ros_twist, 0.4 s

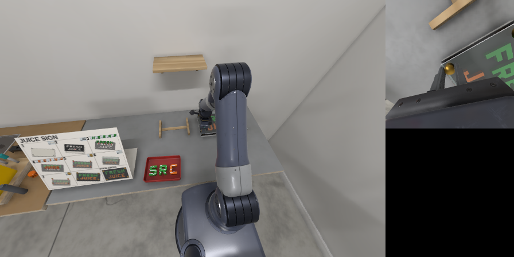R 523 -2 56, 0 0 -100, 97 -25 0, 25. Base. Head -8 52. Camera 16 143 749, 61 -9 -79, -14 -99 0

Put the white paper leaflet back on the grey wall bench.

twist: {linear: {x: 0.000, y: -0.002, z: 0.000}, angular: {x: 0.00, y: 0.00, z: 0.00}}
gripper: {position: 0.042}
cmd_vel: {linear: {x: 0.000, y: 0.000}, angular: {z: 0.000}}
head: {pan: 0.00, tilt: 0.00}
